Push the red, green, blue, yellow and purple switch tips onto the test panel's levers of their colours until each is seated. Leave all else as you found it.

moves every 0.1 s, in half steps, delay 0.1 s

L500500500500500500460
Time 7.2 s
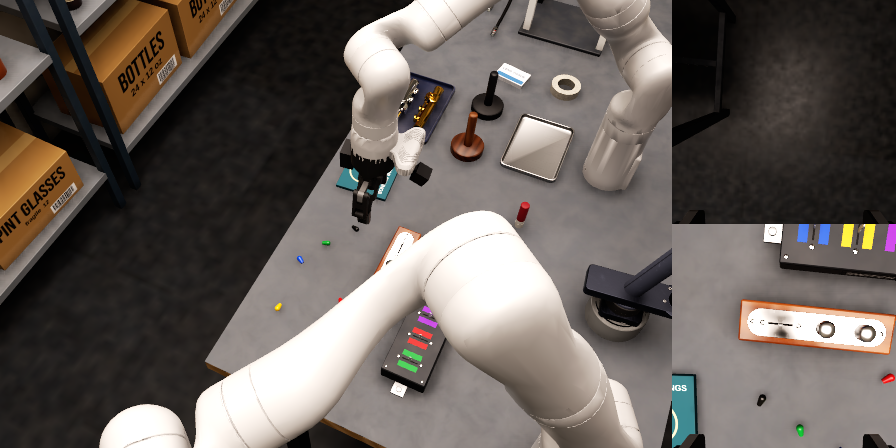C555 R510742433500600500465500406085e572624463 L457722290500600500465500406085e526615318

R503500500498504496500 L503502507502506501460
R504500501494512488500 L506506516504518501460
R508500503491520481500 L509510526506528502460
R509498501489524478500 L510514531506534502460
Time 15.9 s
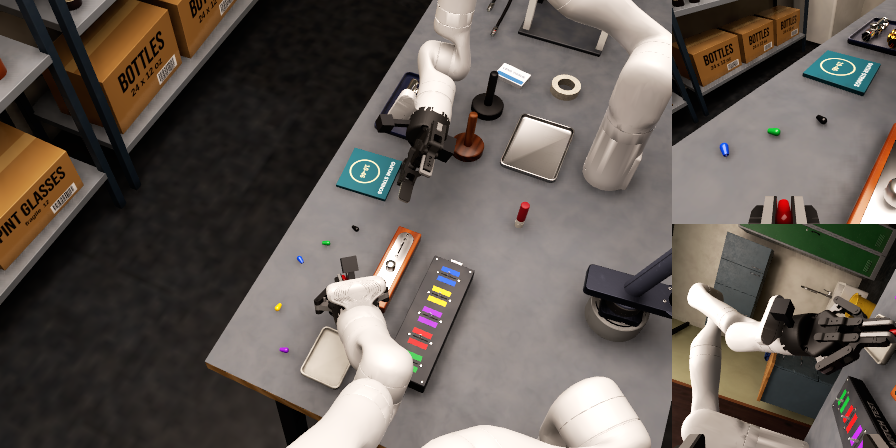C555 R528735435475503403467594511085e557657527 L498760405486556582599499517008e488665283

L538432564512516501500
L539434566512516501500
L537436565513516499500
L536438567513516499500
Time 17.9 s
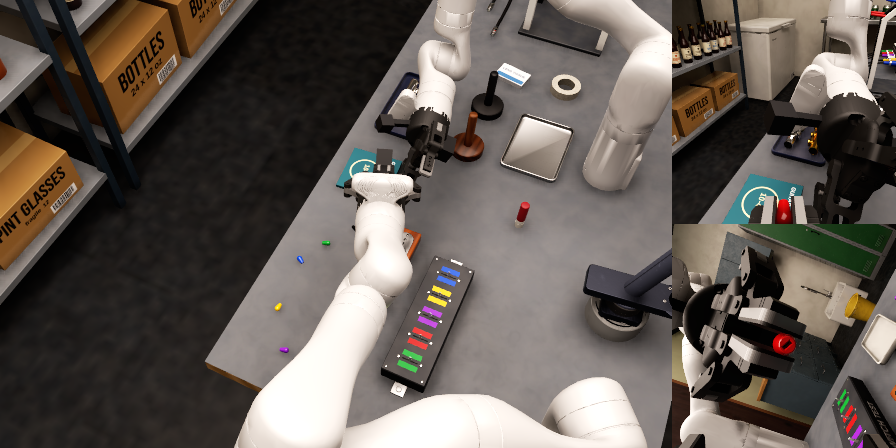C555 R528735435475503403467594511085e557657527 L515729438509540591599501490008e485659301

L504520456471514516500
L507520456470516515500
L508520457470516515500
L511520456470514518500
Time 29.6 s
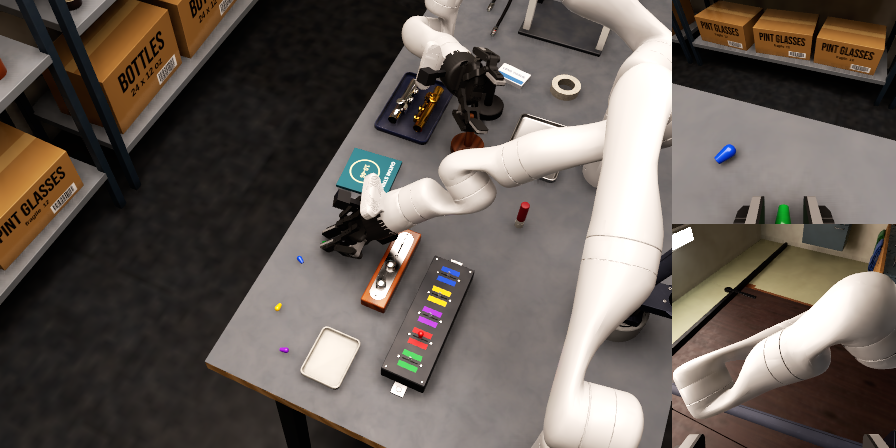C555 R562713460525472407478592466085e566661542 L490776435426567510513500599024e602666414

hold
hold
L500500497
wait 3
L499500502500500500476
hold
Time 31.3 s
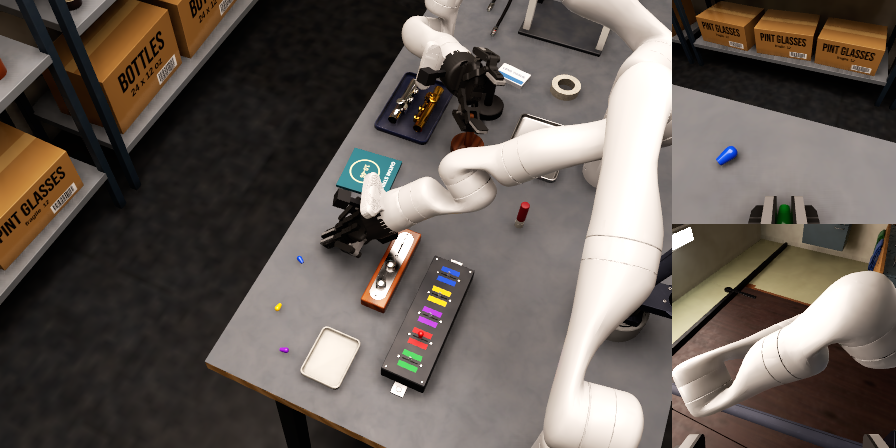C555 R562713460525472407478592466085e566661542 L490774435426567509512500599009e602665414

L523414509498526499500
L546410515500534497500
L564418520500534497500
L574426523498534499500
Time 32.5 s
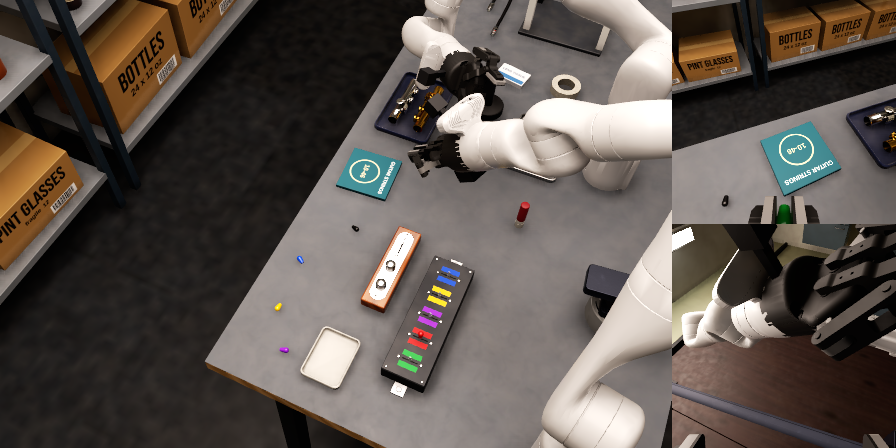C555 R562713460525472407478592466085e565661542 L533726448452570553575501566009e605616363

L554448521500524497500
L548456522500522497500
L535462527498520499500
L520468531498518499500
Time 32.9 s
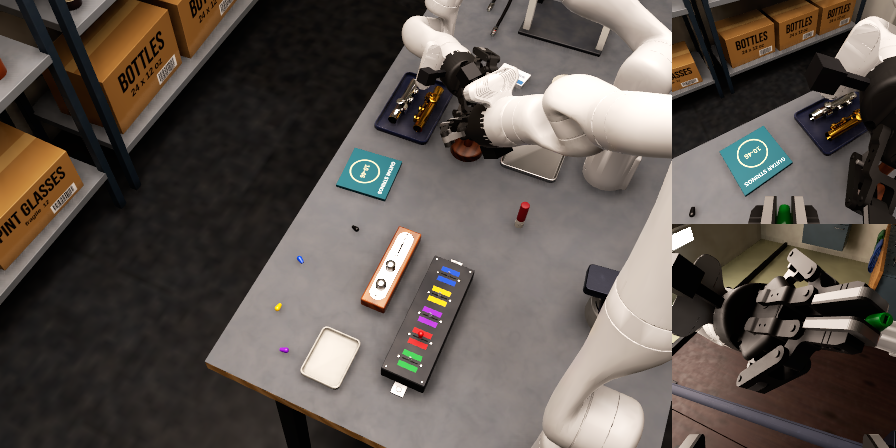C555 R562713460525472407478592467085e566661542 L545715453464571561586500551009e587607347

L513470534500516497500e451496493
L506474536501512498500e460498501
L494478537e474502513
L489490529e486504517
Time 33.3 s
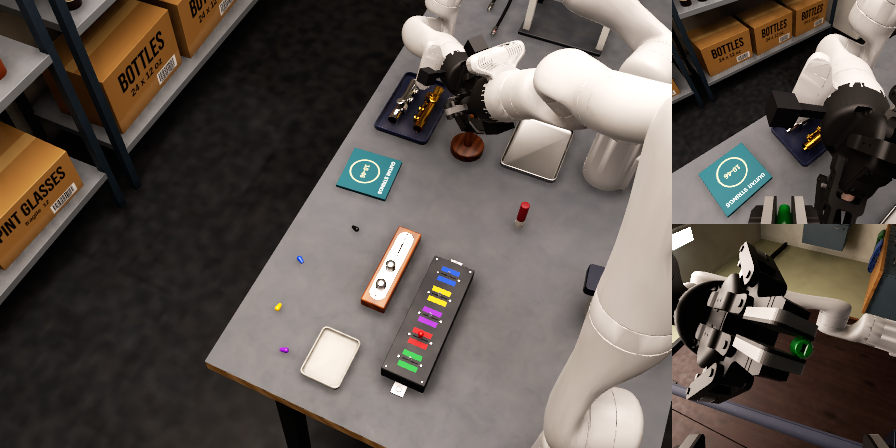C555 R562713460525472407478592467085e566661542 L546709461470571564591500542009e578606346

Le494502508
L500500503500502500500
hold
hold
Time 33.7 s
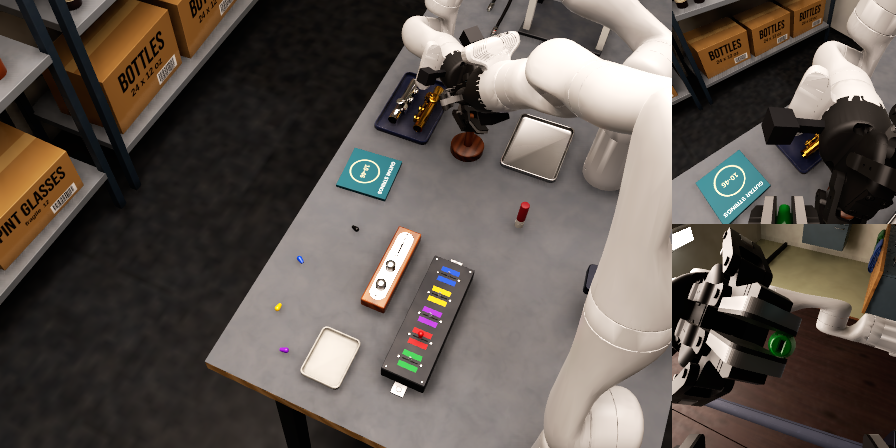C555 R562713460525472407478592467085e566661542 L545708464471571564591500541009e576607348

L500500500
L504504491
L510510475
L514518456493502503500
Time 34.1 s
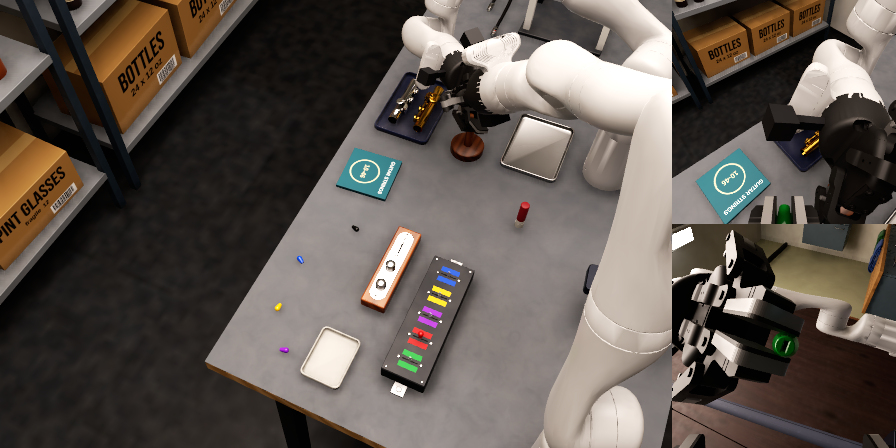C555 R562713460525472407478592466085e566661542 L546708462471571564591500541009e576606347

L513526440480506508500
L505532430470508511500
L495538428468510511500
L486540429466510510500
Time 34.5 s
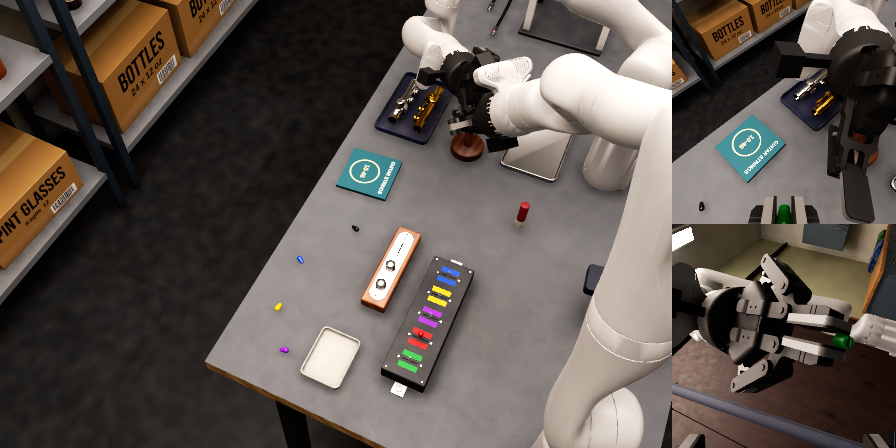C555 R562713460525472407478592466085e565661542 L548714449469578554593512536009e576605342

L483538430466510510500
L482538431465512507500
L479540432467512506500
L478542431465512505500
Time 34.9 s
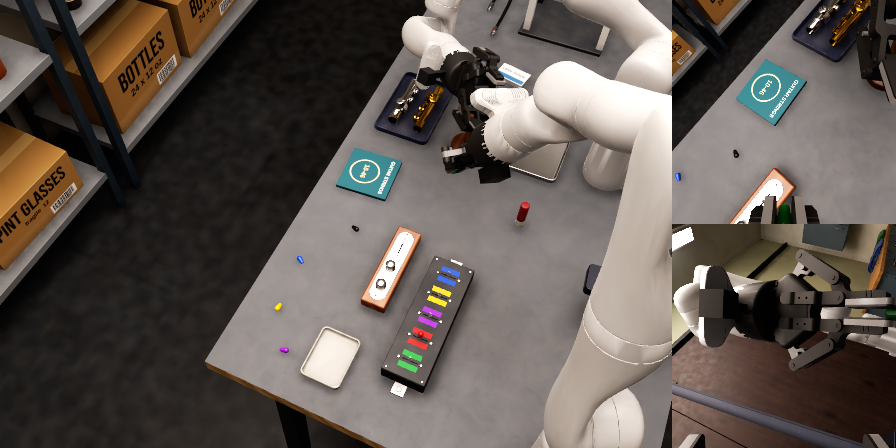C555 R562713460525472407478592466085e566661542 L544722434467587536594526523009e574605342

L478540431465512505500
L479538432466512503500
L479538432467514501500e497506522
L479538432467514501500
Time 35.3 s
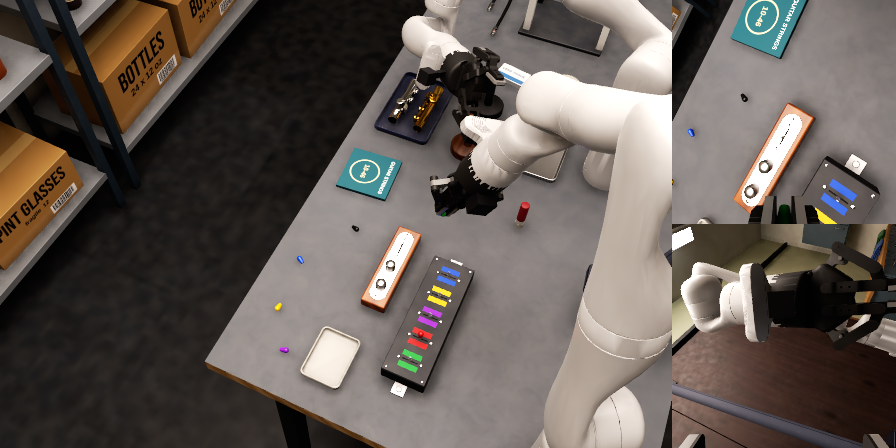C555 R562713460525472407478592466085e566661542 L539731418467593516594533506009e571606345

L479538432467514501500
L479538432467514499500
L479538432468512497500
L479538432468512497500
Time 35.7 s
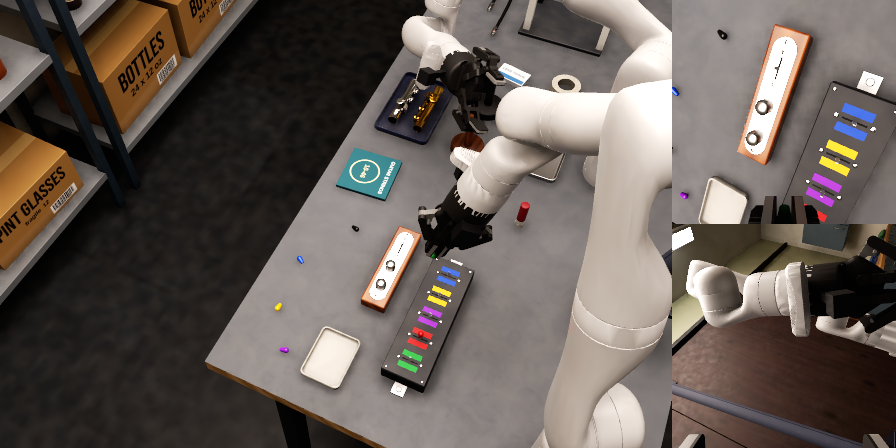C555 R562713460525472407478592466085e566661542 L535740403468595496594531487009e570607350

L479536432468514497500
L479536432467514494500
L479536432467512494500
L480538435469512493500
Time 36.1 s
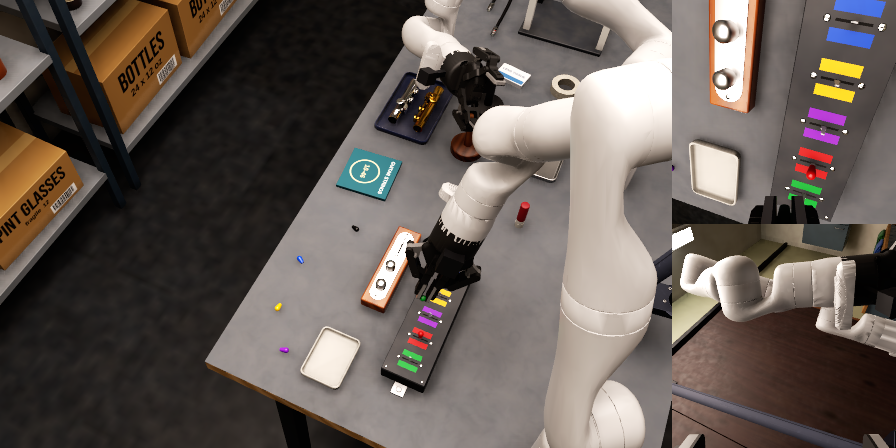C555 R562713460525472407478592467085e566661542 L530748388470592476593523470009e565611359

L480542435467514491500
L484546442470512491500
L490550459472510490500
L493544475480508493500
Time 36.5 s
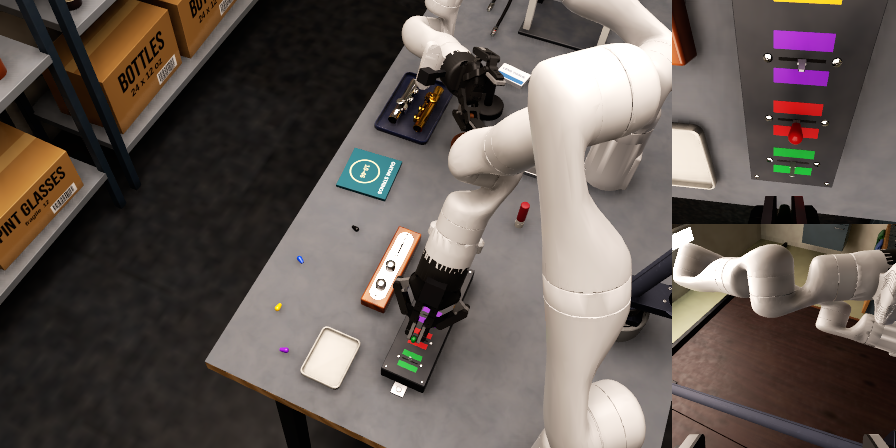C555 R562713460525472407478592467085e566661542 L526757374473587458590508458009e559617371

L497530490
L500516500
L500508503
L499504502
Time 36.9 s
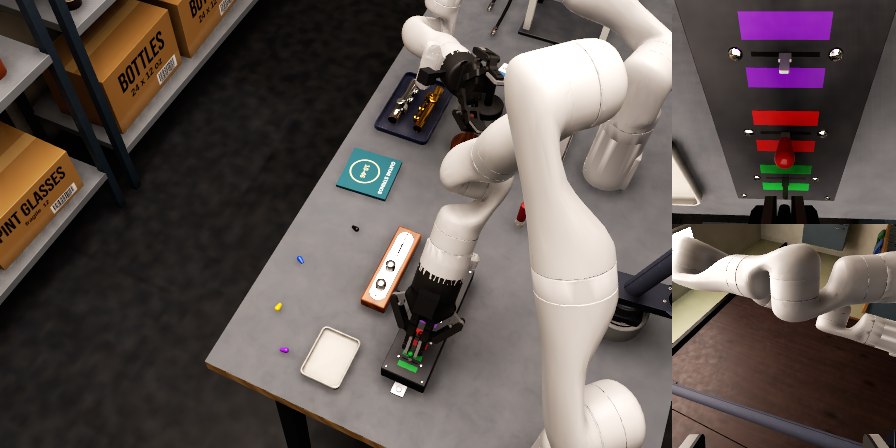C555 R562713460525472407478592467085e566661542 L526764372474584453589503455009e555623380

L500502500
hold
hold
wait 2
L500502500500500497500
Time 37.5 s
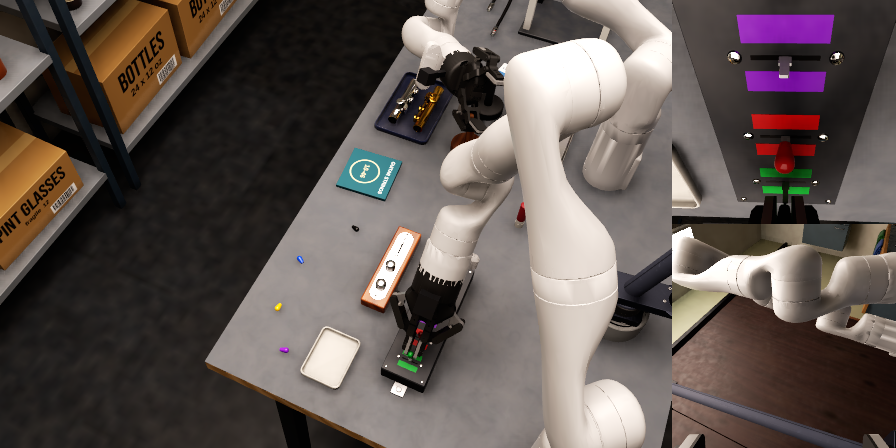C555 R562713460525472407478592466085e566661542 L526764372474584453589503455009e555624381

L502504501
L500506500500500500500
L499506502
L500506500
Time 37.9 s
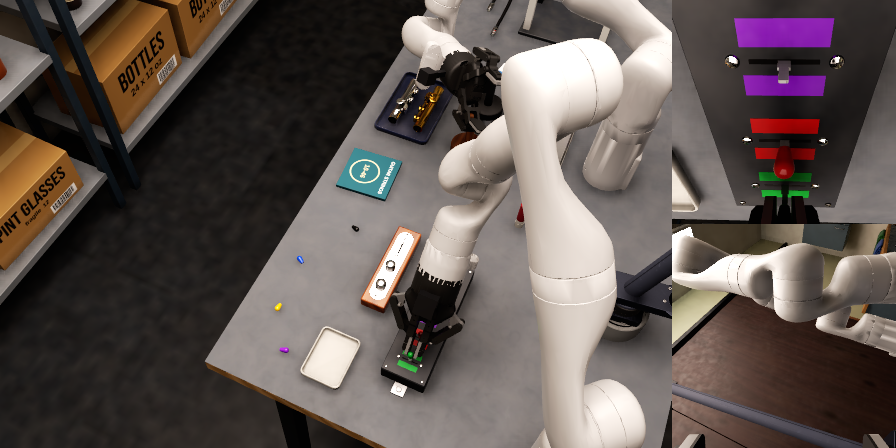C555 R562713460525472407478592466085e566661542 L526765373474584453589502455009e554624381

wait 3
L500504500
L500506500
L500510500
L500512500
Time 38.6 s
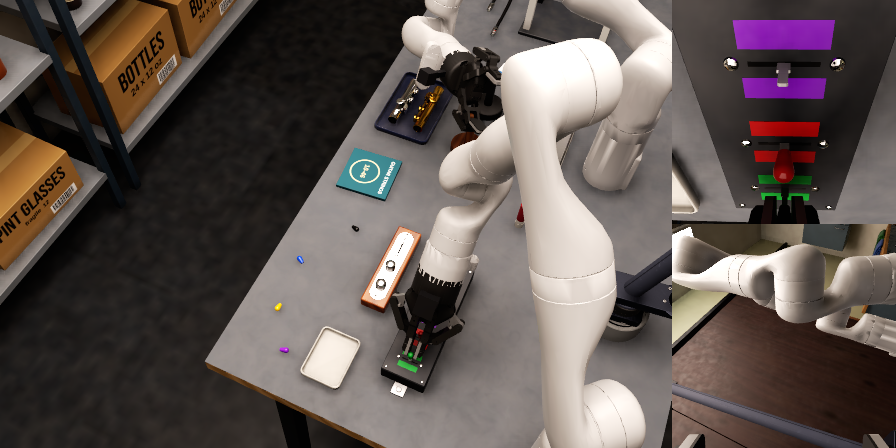C555 R562713460525472407478592466085e566661542 L526765373474584453589503455009e555625382

L500514500
L500514500
L500516500
hold
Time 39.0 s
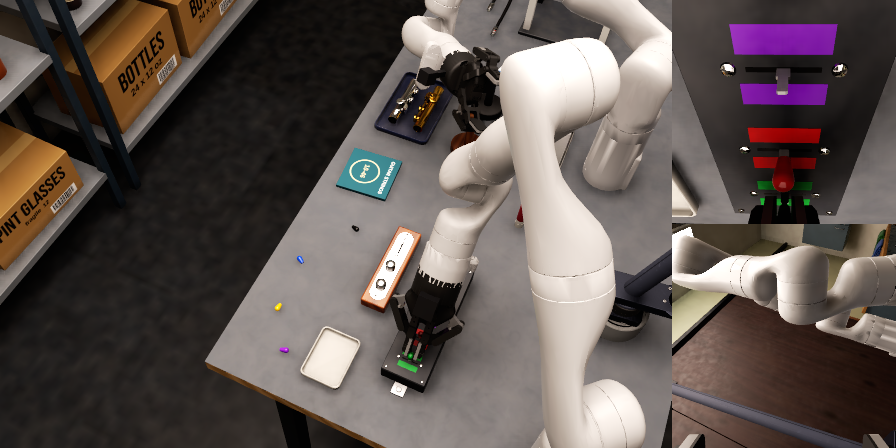C555 R562713460525472407478592466085e566661542 L526767373474584453589503455009e554626383

L500510500
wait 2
L500508500
L500506500
L500504500
L499502502
L499500502
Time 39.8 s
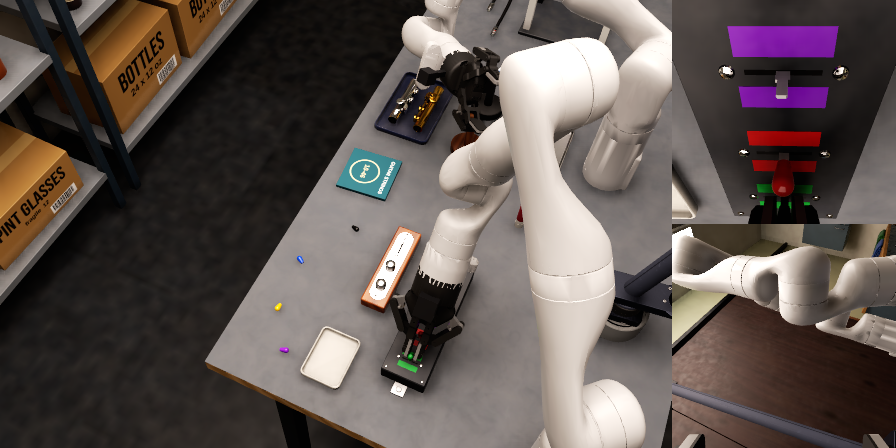C555 R562713460525472407478592466085e566661542 L526767373474584453589503455009e554626383

hold
L499498502
hold
hold
L499498502500500500514
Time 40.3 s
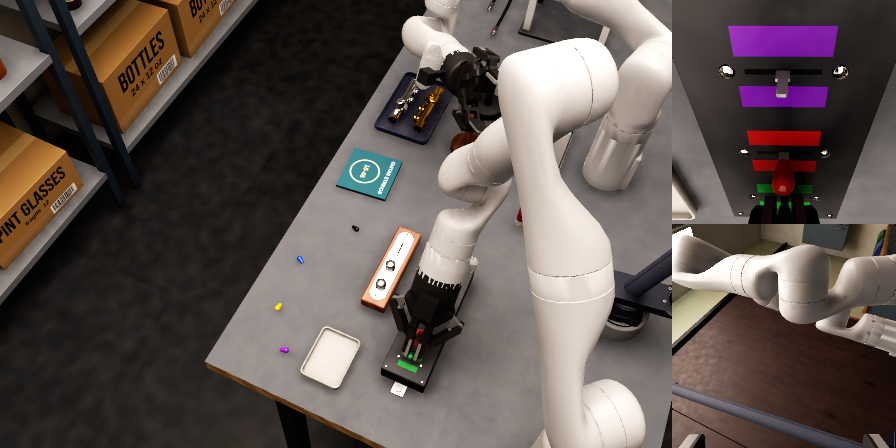C555 R562713460525472407478592466085e566661542 L526767372474585453589502455009e554626383

hold
hold
hold
hold
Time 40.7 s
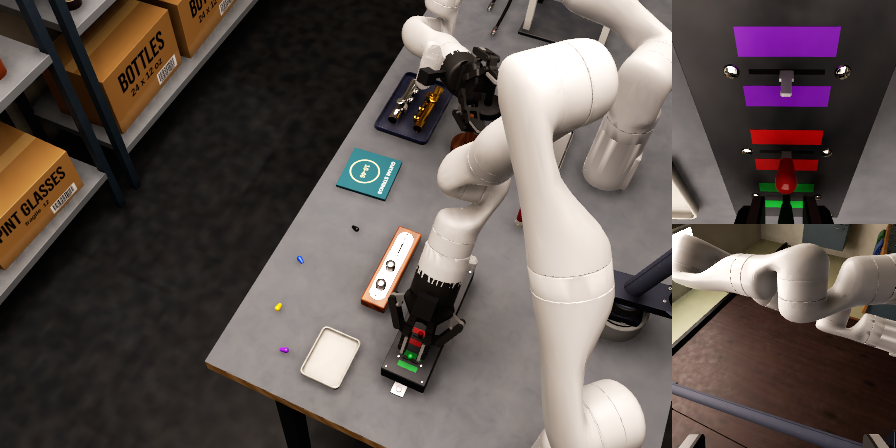C555 R562713460525472407478592466085e566661542 L526766373474585453589502455023e554625382

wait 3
R483510493505502511460 L500484500
R464522485509502521460 L497468500501500498500
R451530480515500528460 L495466504509492491500
R446536476517500531460 L495476504515484482500
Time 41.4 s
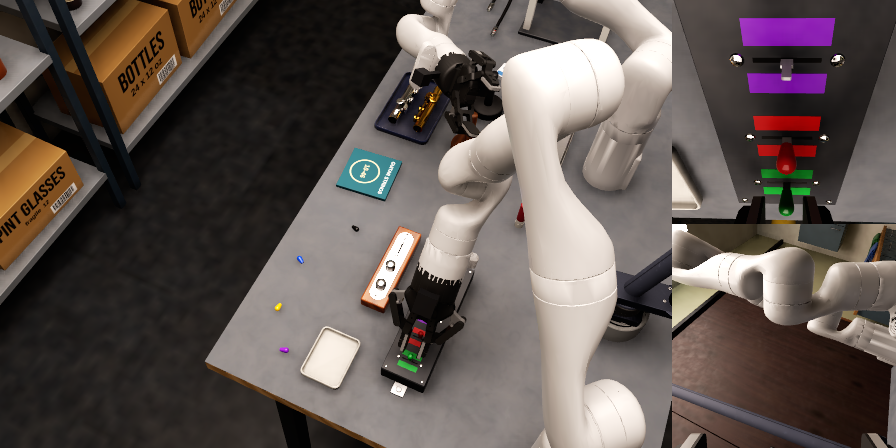C555 R558716459526477406471591470077e564661540 L525763373475585454589502455023e554623379

R441536476516500533465 L490480508521480478500
R441538476516498533500 L487482508522478476500
R443538477517498534500 L486484510522480476500
R443536477516496533500 L485484511522480476500
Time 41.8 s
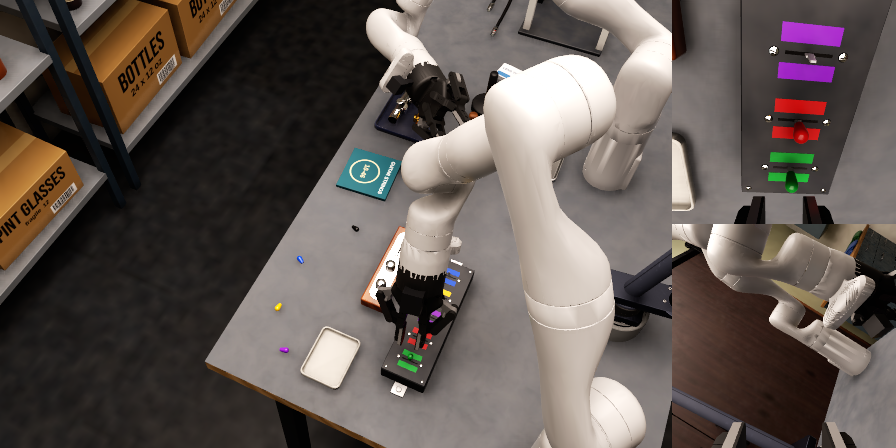C555 R545724453531496405449584480045e560659534 L524758374493593464594494468023e546617365

R441536476515494535500 L482486512522478476500
R442538474516494533500 L481488513522480476500
R443538477516494533500 L482488512522480476500
R443536477516492533500 L482488512522480476500
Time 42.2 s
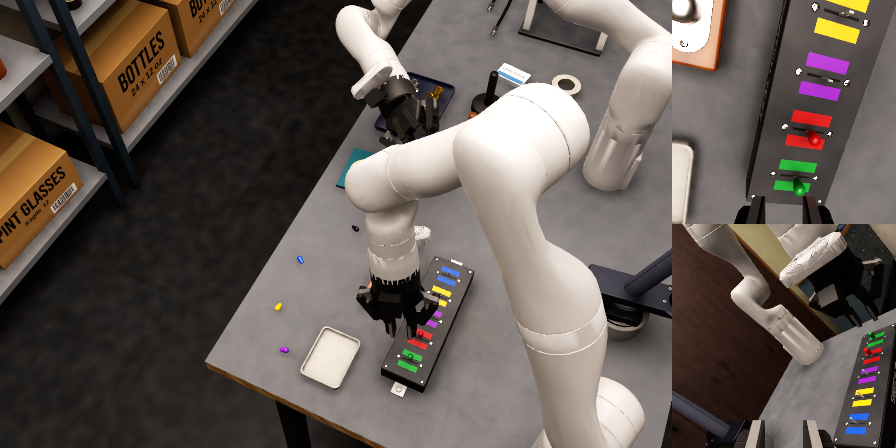C555 R532732448533515407430570486023e555659527 L520755377514597480596482480023e537616353

R443536477516490533500 L482490512520480475500
R441536476514488532500 L482490512520478475500e453514467
R441538476515486530500 L481490513522478476500
R441538476515486530500 L479490512522480476500
